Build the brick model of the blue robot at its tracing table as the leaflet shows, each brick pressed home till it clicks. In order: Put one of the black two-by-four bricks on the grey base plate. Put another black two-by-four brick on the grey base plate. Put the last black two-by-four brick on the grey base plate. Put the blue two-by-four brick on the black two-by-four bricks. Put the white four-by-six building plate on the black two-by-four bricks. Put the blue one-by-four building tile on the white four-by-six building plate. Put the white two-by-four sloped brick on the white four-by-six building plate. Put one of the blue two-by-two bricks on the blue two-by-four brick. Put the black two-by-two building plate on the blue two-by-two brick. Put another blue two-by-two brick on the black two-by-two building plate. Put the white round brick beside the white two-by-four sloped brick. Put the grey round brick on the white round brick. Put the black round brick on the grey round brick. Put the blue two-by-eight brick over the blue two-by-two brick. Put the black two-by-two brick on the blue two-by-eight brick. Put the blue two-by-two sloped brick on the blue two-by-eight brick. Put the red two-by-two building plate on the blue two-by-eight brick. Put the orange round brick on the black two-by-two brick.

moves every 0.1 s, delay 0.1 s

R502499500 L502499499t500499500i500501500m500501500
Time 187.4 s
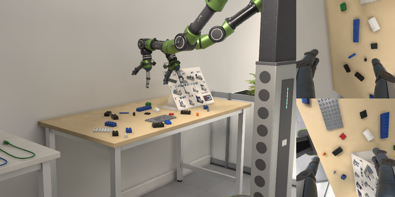C510 R541581852500600500434500575126t500425646i512574647m488574647e608502837 L487575860468588536558548434126t500575645i512426647m488426647e553513786

R503500503501504501500 Lt500491500i500509500m500509500
R505502508501509503500 Lt500488500i500512500m500512500
R513505517502519506500 Lt500489500i500511500m500511500
R523509526502529507500 Lt500492500i500506500m500506500
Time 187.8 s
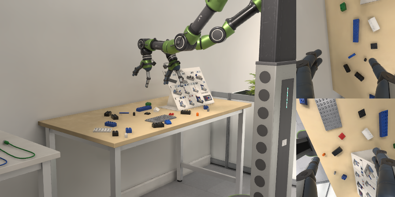C510 R541581853499600501438499578126t500425646i512574647m488574647e609503837 L487575860469588536558548434113t500566646i512436647m488436647e553513786

R535512534501536507500 L505499500499505500500t500492501i500506501m500506501
R546514538500539505500 L511500499498512499500t500497500i500503500m500503500
R556514538499539502500 L519504498496523498500t500493501i500506501m500506501
R564514537498538499500 L527508496494534496500t500482501i500514501m500514501
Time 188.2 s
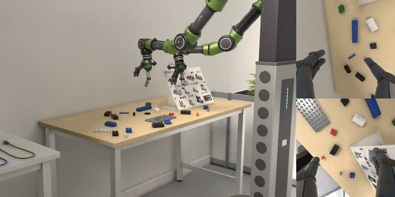C510 R551585863493600504470494595126t500425646i512574647m488574647e624516838 L489576860471588537554547430099t500558646i512442647m488442647e553513786

R569514534496536497500 L534512495492542496500t500498500i500501500m500501500
R573514531495535495500 L538514494491546497500t500490500i500508500m500508500
R570513529496535495500 L543517494490548498500t500510498i500493498m500493498
R563512529497537497500 L546520495490549499500i500495499m500495499
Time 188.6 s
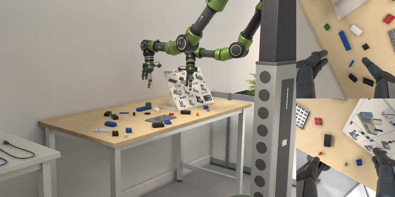C510 R571590874497600501508499600126t500425646i512574647m488574647e641526838 L499579858491592538521539410082t500548647i512449648m488449648e555514786

R550510526499534498500 L549523495490549500500
R538507521500529499500 L551525494490549501500
R525504514500520500500 L553525494490549503500t500502500
L554527493491549504500
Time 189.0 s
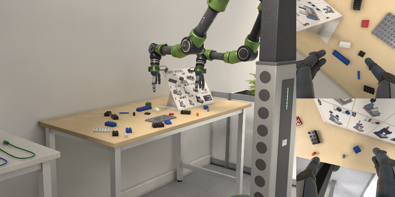C510 R587593881500600500542500591126t500425646i512574647m488574647e654531835 L514587857508596528472529408097t500557645i512444647m488444647e562518786

L554527494492549505500
L554528494493549506500
L554528494493550507500
L553527494494550508500
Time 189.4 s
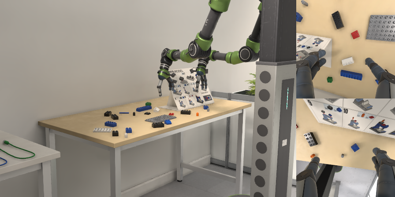C510 R589593883500600500548500588126t500425646i512574647m488574647e657532834 L530595855514598513429519433098t500558645i512443647m488444647e572523783

L552526494496550509500
L550525494497550509500
L549525493498550509500
L549526493500549509500
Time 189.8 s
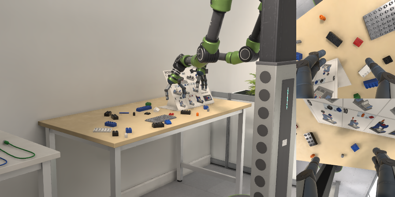C510 R589593883500600500548500588126t500425646i512574647m488574647e657532834 L546604853509600502403509478098t500558645i512443647m488444647e582529776

L544527494501543508500
L537527495501532506500
L525521496501520503500
L514514497
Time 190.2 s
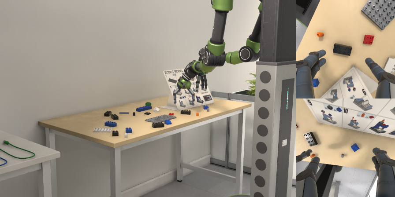C510 R589593883500600500547500588126t500425646i512574647m488574647e657532834 L559612851501600499402501522098t500558645i512443647m488443647e590533766

L507507498501505500500
hold
L501500499
hold
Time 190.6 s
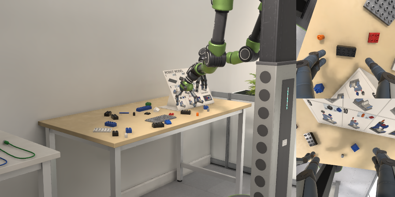C510 R589593883500600500547500588126t500425646i512574647m488574647e656532835 L561615851500600500404500528098t500558645i512443647m488443647e591534764

hold
hold
hold
R501499498 L500499499
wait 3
Lt500499500
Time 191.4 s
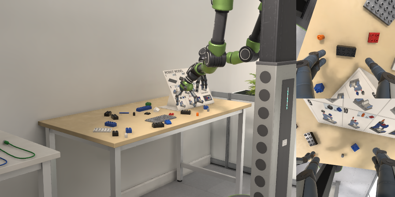C510 R589593882500600500547500588126t500425646i512574647m488574647e657532834 L561614851500600500404500528098t500558645i512443647m488443647e591534764

L500505498t500495500i500504500m500504500
L500512498500501501500
L500520498500502501500t500495500i500504500m500504500
L500523498t500495500i500504500m500504500
L500523498500502500500t500495500i500504500m500504500
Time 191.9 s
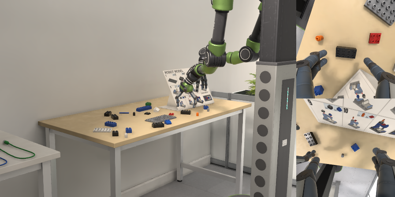C510 R589593882500600500547500588126t500425646i512574647m488574647e657532834 L561617850500600500404500529090t500554645i512447647m488447647e591534764

L500520498t500495500i500504500m500504500
L500515498t500495500i500504500m500504500
L500510499t500495500i500504500m500504500
Lt500495500i500505500m500505500
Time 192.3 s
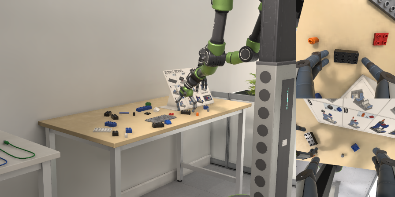C510 R589593882500600500547500588126t500425646i512574647m488574647e657532834 L561624850500600500405500530080t500548645i512451647m488451647e590533767

Lt500495500i500505500m500505500
Lt500495500i500505500m500505500
Lt500495500i500505500m500505500
Lt500495500i500505500m500505500
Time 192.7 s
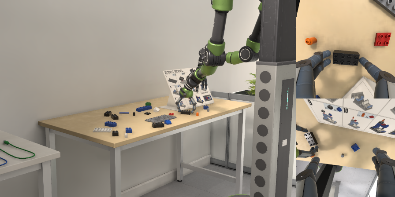C510 R589593882500600500547500588126t500425646i512574647m488574647e657532834 L561625850500600500405500530068t500542645i512457647m488457647e590533768

Lt500495500i500505500m500505500
Lt500495500i500505500m500505500
Lt500499500i500501500m500501500
Lt500488498i500509499m500509499
Lt500476494i500518497m500518497
Lt500468490i500525495m500525495
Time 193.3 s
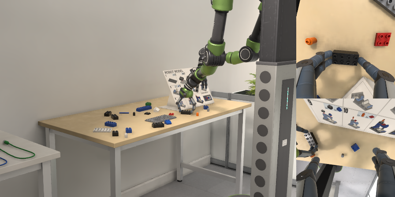C510 R589593882500600500547500588126t500425646i512574647m488574647e657532834 L561625850500600500405500530060t500538645i512461647m488461647e590533768

Lt500470491
L500498499t500470491i500527494m500527494
L497488496500498500500
L492477490500496500500
